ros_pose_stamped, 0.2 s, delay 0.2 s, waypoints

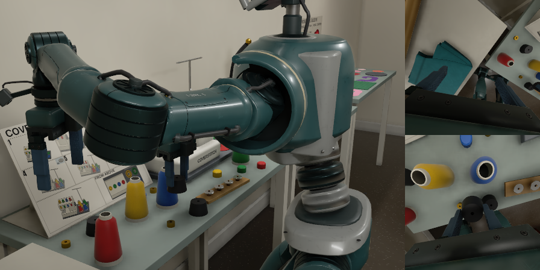R 334 -83 113, 1 0 -100, -27 -96 -1, 47. L 356 356 297, 0 -1 -100, 17 -99 1, 110. Base. Camera -157 982 599, 35 -89 -30, -93 -36 0
right_pose: {position: {x: 0.3343, y: -0.0827, z: 0.1132}, orientation: {x: -0.991, y: 0.137, z: -0.006, w: 0.002}}
right_gripper: {position: 0.0467}
left_pose: {position: {x: 0.3561, y: 0.3563, z: 0.2972}, orientation: {x: 0.997, y: 0.083, z: -0.002, w: 0.004}}
left_gripper: {position: 0.1100}
base: {forward: 0.0000, left: 0.0000, turn_left: 0.000}

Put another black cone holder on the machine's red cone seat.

right_pose: {position: {x: 0.3169, y: -0.1755, z: 0.1232}, orientation: {x: -0.990, y: 0.138, z: -0.004, w: -0.001}}
right_gripper: {position: 0.0404}
left_pose: {position: {x: 0.3564, y: 0.3554, z: 0.2973}, orientation: {x: 0.997, y: 0.083, z: -0.002, w: 0.004}}
base: {forward: 0.0001, left: 0.0005, turn_left: 0.000}
